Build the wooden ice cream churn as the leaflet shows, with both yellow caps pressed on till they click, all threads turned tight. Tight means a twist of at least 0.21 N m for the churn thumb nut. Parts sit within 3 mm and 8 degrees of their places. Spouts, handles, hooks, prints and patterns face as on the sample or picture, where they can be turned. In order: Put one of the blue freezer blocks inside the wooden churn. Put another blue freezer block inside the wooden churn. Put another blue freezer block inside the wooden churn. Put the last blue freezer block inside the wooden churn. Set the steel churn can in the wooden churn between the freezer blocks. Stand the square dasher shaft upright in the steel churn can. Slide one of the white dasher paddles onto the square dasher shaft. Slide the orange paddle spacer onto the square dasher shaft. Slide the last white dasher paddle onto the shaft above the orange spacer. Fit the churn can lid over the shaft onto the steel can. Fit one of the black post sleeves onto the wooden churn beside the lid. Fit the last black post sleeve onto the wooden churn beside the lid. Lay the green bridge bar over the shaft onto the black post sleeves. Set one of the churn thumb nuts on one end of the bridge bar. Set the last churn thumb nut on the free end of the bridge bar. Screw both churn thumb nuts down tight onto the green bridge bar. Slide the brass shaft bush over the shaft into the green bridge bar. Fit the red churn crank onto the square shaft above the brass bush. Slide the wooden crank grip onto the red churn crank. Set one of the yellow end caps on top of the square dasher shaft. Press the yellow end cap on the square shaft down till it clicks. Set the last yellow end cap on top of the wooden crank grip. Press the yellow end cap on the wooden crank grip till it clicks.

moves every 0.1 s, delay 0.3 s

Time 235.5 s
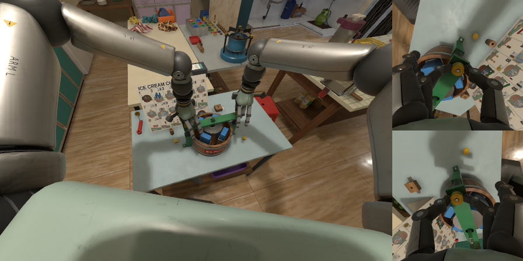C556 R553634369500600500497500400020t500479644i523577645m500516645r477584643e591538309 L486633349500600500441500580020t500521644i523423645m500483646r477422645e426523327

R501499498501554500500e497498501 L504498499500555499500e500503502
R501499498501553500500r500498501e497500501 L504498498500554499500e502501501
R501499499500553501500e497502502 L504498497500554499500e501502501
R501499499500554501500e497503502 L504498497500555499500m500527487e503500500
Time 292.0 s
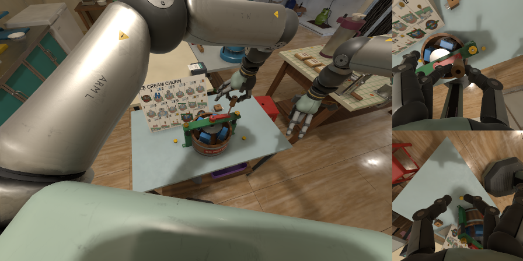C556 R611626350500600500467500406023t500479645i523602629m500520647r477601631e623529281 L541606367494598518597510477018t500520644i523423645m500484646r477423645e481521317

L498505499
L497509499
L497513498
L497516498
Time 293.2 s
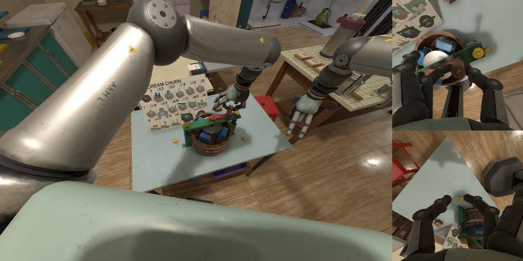C556 R611626350500600500467500406023t500479645i523602629m500520647r477601631e623529281 L539621367494598518597510477018t500520644i523423645m500484646r477423645e480529320

hold
R498499499t500498500m500502500 Lt500483494m500523490
R495504500t500495500m500505500 Lt500494498m500508497
R490510501500501500500t500492500m500508500 L498500499t500501500m500501500
R485517503500503500500 Lm500500499
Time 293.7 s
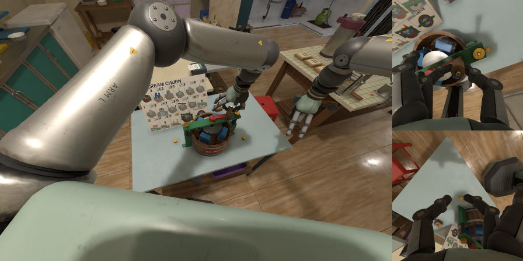C556 R611626350500600500467500406023t500479645i523602629m500520647r477601631e623529281 L539622367494598518597510477018t500520644i523423645m500484646r477423645e480529321

R481523505500504500500e494517514 Lt500501500m500500499
R476529506499506501500e492525518 L499499499m500499500
R473534507499507501500 L499498499t500503500i500498499m500497500r500498499
R471537507500508500500 L499497499t500508500i500491495m500491500r500491495
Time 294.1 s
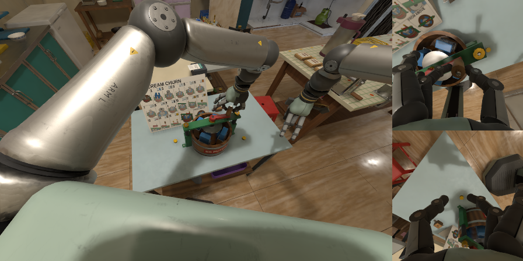C556 R606632352500600500464500407037t500472645i523602629m500527647r477601631e622531284 L539623367494598518597510477022t500522644i523423645m500483646r477423645e480529321

R471537507500509500500 L498496498t500509500i500483491m500490500r500486493
R471536507499510501500 L498491498t500506501i500485491m500493501r500482489
R471536507499509501500 L498485499t500502501i500488492r500486491
R472535507500508501500 L496477499500498500500i500490492r500490492
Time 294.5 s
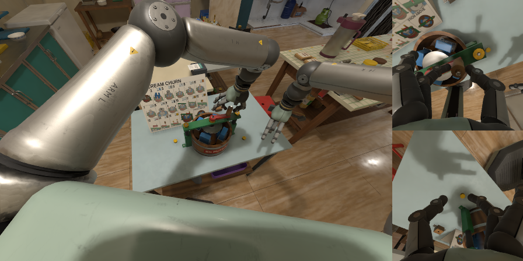C556 R595648355499600498454498411040t500471645i523602629m500528647r477601631e617541292 L539622367494598518597510477032t500527644i523418643m500477646r477418643e480529320

R473533506500507500500 L491471498499497500500t500499500r500493495
R477528506500505500500 L477475496498494500500i500495496
R481521505501504500500 L461486496497491500500i500497498e471484507
R486515503 L453499496496490500500r500499499e465487509
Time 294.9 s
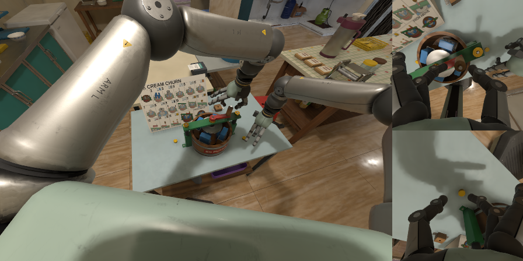C556 R583664358498600497442496419040t500471645i523602629m500528647r477601631e609552300 L538614366494598518597510479040t500530645i523402632m500472647r477401632e480526320

R491509501 L451509495496489500500
R496504500500500500500 L452514495496488500500
L453517495496488500500
L452519495495487500500
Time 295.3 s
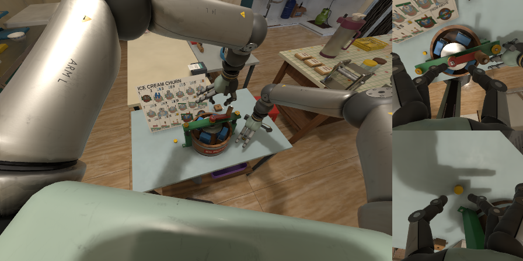C556 R576673361498600497438496421040t500471645i523602629m500528647r477601631e602560305 L522611365492599512599509491040t500530645i523397629m500472647r477398630e467518322

L453520495495486499500
L453520495495485499500
L453520495495484499500
L456521495495484498500
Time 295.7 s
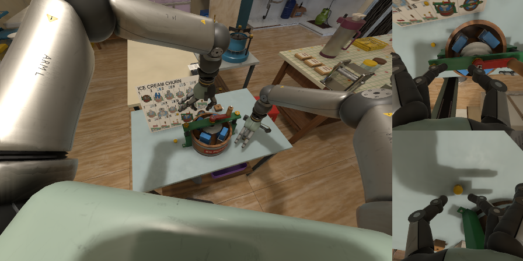C556 R575674361497600497438496421040t500471645i523602629m500528647r477601631e601561305 L501619363492600504599508510040t500530645i523397629m500472647r477397629e448521327

L459523495495484498500
L464524495496484498500
L467526494496483498500
L472529493496484497500
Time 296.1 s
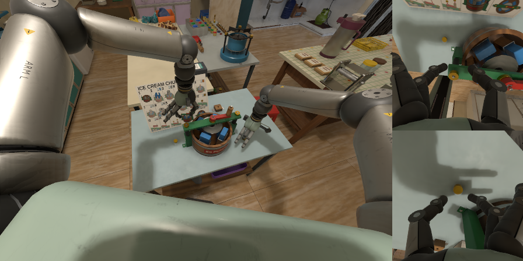C556 R575674361498600497438496421040t500471645i523602629m500528647r477601631e602561305 L482628361495600495594506533040t500530645i523397629m500472647r477397629e429527329

L474534494496484497500
L479539494496483496500
L484543494497484496500
L490544496498486497500
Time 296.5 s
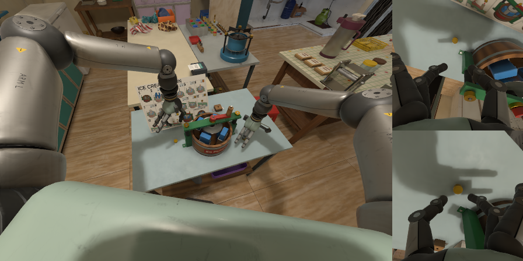C556 R575674361498600497438496421040t500471645i523602629m500528647r477601631e602561305 L469641358501599488583506555040t500530645i523397629m500472647r477397629e415537329

L495545496498488497500
L499538497499492498500
L501530498500495499500
L502521499500497499500
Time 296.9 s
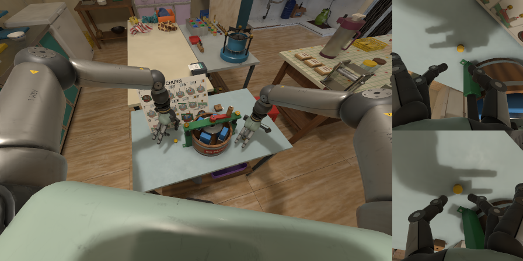C556 R575674361498600497438496421040t500471645i523602629m500528647r477601631e602561305 L464660357510598484568505573040t500530645i523397629m500472647r477397629e407550327

L501514498
L500507498
L500502499
hold
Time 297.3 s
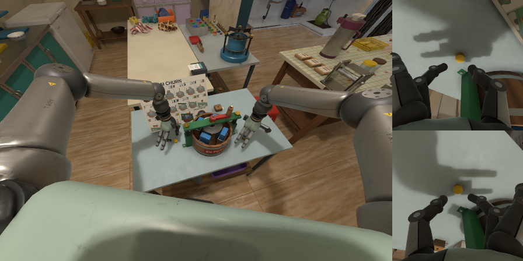C556 R575674361498600497438496421040t500471645i523602629m500528647r477601631e602561305 L464673356514598484563504577040t500530645i523397629m500472647r477397629e408560328

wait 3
R501500499 L501499499
L502498499
R501499498
hold
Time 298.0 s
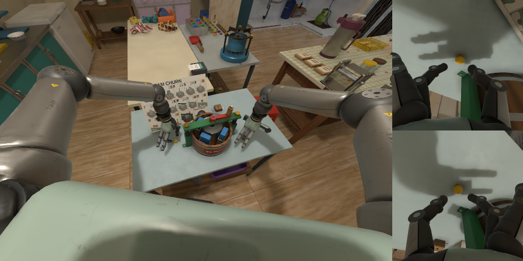C556 R575674361498600497438496421040t500471645i523602629m500528647r477601631e602561305 L464674356514598484563504577040t500530645i523397629m500472647r477397629e408561328

hold
hold
hold
hold
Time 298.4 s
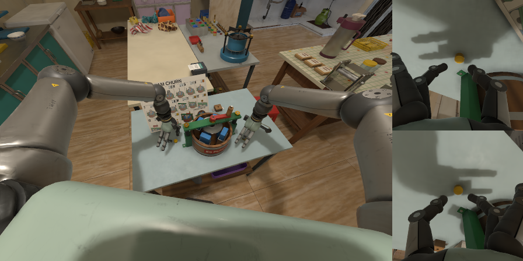C556 R576674361498600497438496421040t500471645i523602629m500528647r477601631e602561305 L464674356514598484563504577040t500530645i523397629m500472647r477397629e408561328

hold
L501504499t500497500m500503500
L502510499t500495499i500501501m500508498r500502501
L502514498500501500500t500499500i500500499m500501500r500501500
L501515498t500497499i500500499m500504499
L500512499t500499500i500499499m500498501r500499499
R500499499 L500508499
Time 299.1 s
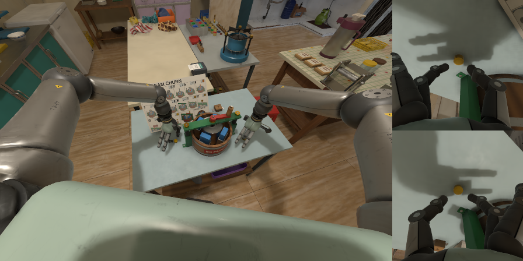C556 R576674361498600497438496421040t500471645i523602629m500528647r477601631e602561305 L465677356514598484563504577033t500527645i523398630m500476646r477399630e409562328

Li500497498r500499500
Li500497497r500500501
Lt500501501i500498498r500500501
hold
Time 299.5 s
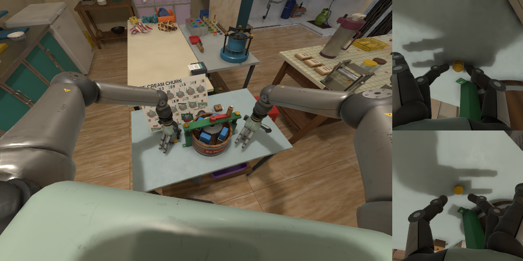C556 R576674361498600497438496421040t500471645i523602629m500528647r477601631e602561305 L465682356513598483564504577033t500526644i523400631m500475647r477398629e411566328

Lt500499500m500502500
L500500499t500495500m500506500
L500501499t500492500m500509500
Lt500490500m500505500
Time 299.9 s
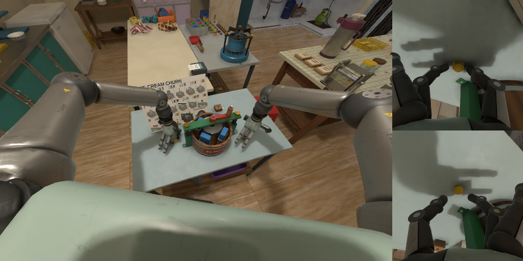C556 R576674361498600497438496421040t500471645i523602629m500528647r477601631e602561305 L465682356513598484564504577033t500526645i523398629m500475647r477398630e411566328

Lt500495500m500505500
Lt500497499m500507498
Lt500490495i500504504m500521491r500501501
Lt500481491i500506505m500531484r500504503
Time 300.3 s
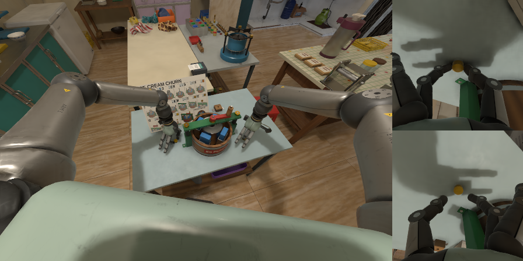C556 R576674361498600497438496421040t500471645i523602629m500528647r477601631e602561305 L465682357514598484564504577021t500520645i523397629m500481647r477399631e411566328

L499500498t500478490i500506505m500533482r500507506
L500496499t500478490i500506505r500507505
L500491499t500484494i500506505m500525489r500506505
L500483499t500490497i500507505m500516494r500507505
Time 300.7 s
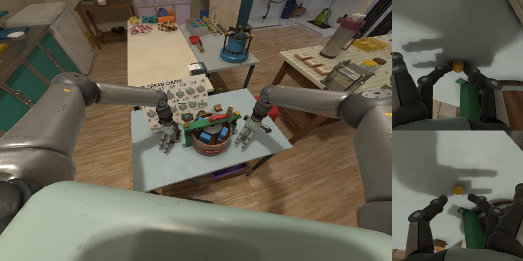C556 R576674361498600497438496421040t500471645i523602629m500528647r477601631e602561305 L465682356514598484564504577018t500519644i523401633m500484646r477402633e411566328

L500476499500499500500t500491497i500506504m500515494r500507504
L500467499r500505503e494480499
L500460500500498500500i500505503r500504502e493476499
L500454500500498500500i500505503r500505503e491474498
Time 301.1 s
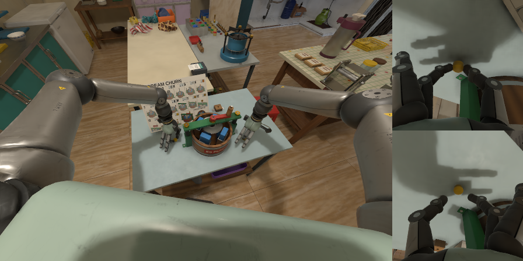C556 R576674361498600497438496421040t500471645i523602629m500528647r477601631e602561305 L465677356514598484564504577018t500520644i523409639m500484646r477410639e410564328

L500451499500497500500t500489496m500517493
L502451499500497500500i500503502r500504502
L503451500499497500500t500486495i500502501m500520491
L509451500499497500500t500484494m500524489
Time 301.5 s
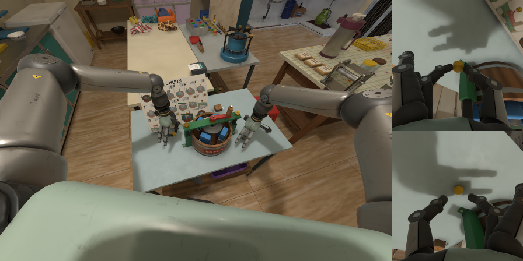C556 R576674361498600497438496421040t500471645i523602629m500528647r477601631e602561305 L465659356514598485561503579018t500520644i523414642m500484646r477416643e405553327

L515454500500497500500t500482493m500527487r500502500
L524458501500497500500t500484493i500501500m500525488r500502501
L532464501499497500500t500490497i500502501m500516494r500503501
L539472502499496500500i500503501m500515494r500503501e531485510
